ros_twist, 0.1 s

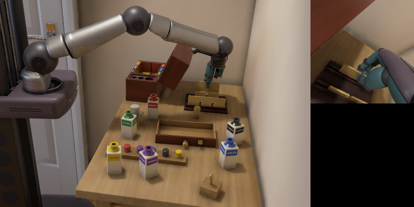R 689 247 74, -10 1 -99, 14 99 0, 0, tips 15 39 124, 24 52 126, 5 52 126, -10 41 57, -22 41 52. Base. Camera 443 -1122 667, 1 89 -45, 100 0 3

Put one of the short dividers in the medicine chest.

twist: {linear: {x: 0.000, y: 0.004, z: 0.174}, angular: {x: 0.00, y: 0.00, z: 0.00}}
gripper: {position: 0.000}
thumb: {thumb_x: 0.000, thumb_y: 0.000, thumb_z: 0.000}
index: {index_x: 0.000, index_y: 0.000, index_z: 0.000}
middle: {middle_x: 0.000, middle_y: 0.000, middle_z: 0.000}
ring: {ring_x: 0.000, ring_y: 0.000, ring_z: 0.000}
little: {little_x: 0.000, little_y: 0.000, little_z: 0.000}
cmd_vel: {linear: {x: 0.000, y: 0.000}, angular: {z: 0.00}}
